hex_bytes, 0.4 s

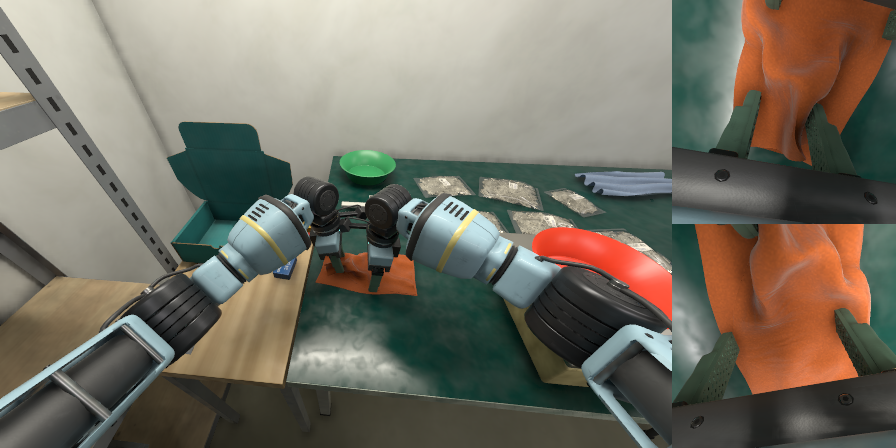R 92 501 376, -5 100 0, 8 0 100, 83. L 10 493 405, 24 97 -2, -7 0 -100, 40. Base. Head 5 42. Camera 518, 0 67 74, 100 0 0

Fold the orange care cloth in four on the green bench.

7D57FD6C58008008003DC800800800800800800A3C800800800800800
